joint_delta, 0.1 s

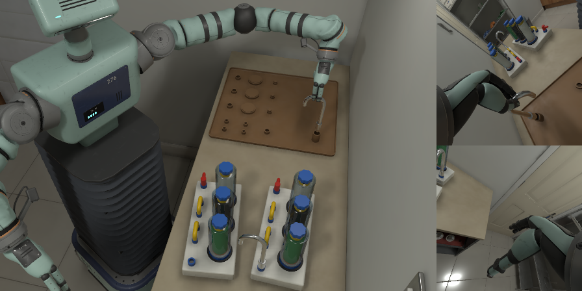R joints 39 74 10 110 114 -123 68, 471 -403 1128, 0 0 -100, 100 0 0, 81, tips 13 -10 103, 18 89 104, 3 90 105. L joints 51 84 -31 63 151 -102 -37, 498 503 1023, 0 0 -100, -51 86 0, 7, tips 13 -29 104, 17 -48 105, 4 -49 106. Torso joints 241. Base. Camera 951 -449 1906, -45 50 -74, 74 67 0

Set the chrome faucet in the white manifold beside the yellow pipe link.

L536519499517520467551493t501487496i500509497m501504498 B500500500
